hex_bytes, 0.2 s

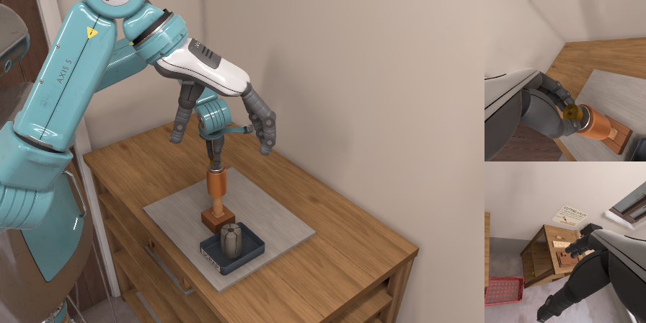R -30 331 516, 0 100 0, 99 0 -12, 96, tips 15 -12 123, 21 106 124, 4 106 125. L -81 746 1063, 0 100 0, 24 0 -97, 24, tips 15 -25 125, 25 -65 126, 7 -65 125. Base. Camera 1005, 0 58 81, 100 1 0

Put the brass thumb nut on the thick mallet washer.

8008008008008008000008008008008008008008008008007FE80083E800800800E6D800800800800800800800800800800800800
